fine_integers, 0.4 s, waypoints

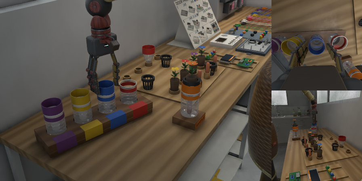R 517 477 149, 0 0 -100, 3 -100 0, 75. Base. Camera -304 927 614, 72 -51 -47, -59 -81 -3
51652,47679,14907,-31407,-504,-18,7450,0,0,0

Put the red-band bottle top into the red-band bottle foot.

51742,47674,16507,-31405,-500,-15,7600,-8,4,1
